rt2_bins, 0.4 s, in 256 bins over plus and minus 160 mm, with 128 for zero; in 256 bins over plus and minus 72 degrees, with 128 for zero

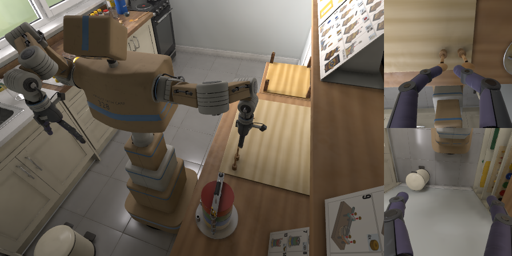R 344 -29 393, 0 0 -100, 0 100 0, 126, tips 0 -74 146, 0 74 147. L 25 571 168, 1 0 -100, 100 -1 1, 18, tips 0 17 146, 0 -17 147. Base. Camera 660 604 957, -62 -26 -74, -32 95 -7

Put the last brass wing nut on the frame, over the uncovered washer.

0 130 129 128 128 128 128 0 128 128 128 128 128 128 130 128 128 128 128 128 219 128 128 128 128 128 128 119 127 128
